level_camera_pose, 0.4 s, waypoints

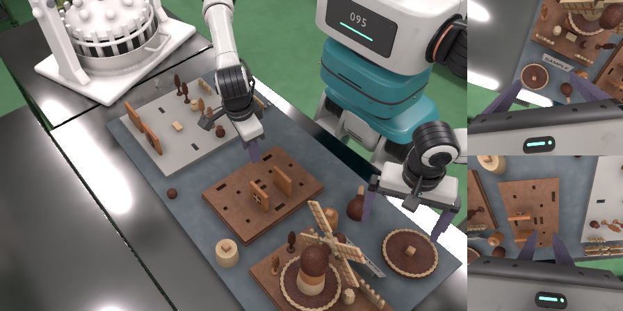R -5 835 711, 13 98 12, -41 -6 91, 38. L 300 816 475, 0 100 0, -93 1 36, 128. Base. Camera 997, -5 77 64, 100 6 0
R499709428513598512459494591038 L575704369500600500407501536128 B500500500

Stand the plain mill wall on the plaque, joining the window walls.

R471705445505599514501486599034
